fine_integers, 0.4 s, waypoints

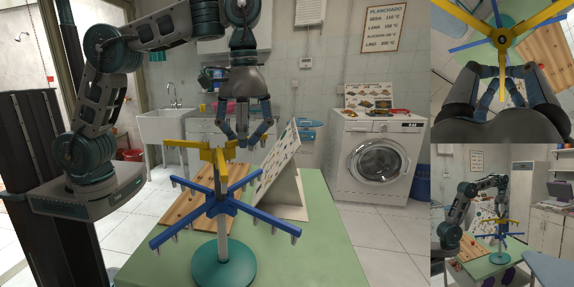R 601 -49 327, -1 0 -100, -8 100 0, 16, tips 0 -18 155, 17 0 156, 0 17 156, -18 0 156. Base. Camera 676 -520 471, -28 91 -30, 96 28 -5
60150,-4913,32740,1215,-31322,-21,1627,0,-1788,15542,1746,0,15584,0,1739,15591,-1827,0,15567,0,0,0

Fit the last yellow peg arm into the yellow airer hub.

60153,-4914,32638,1209,-31329,-32,1788,0,-2008,15550,1967,0,15590,0,1957,15597,-2048,0,15574,1,-1,-3
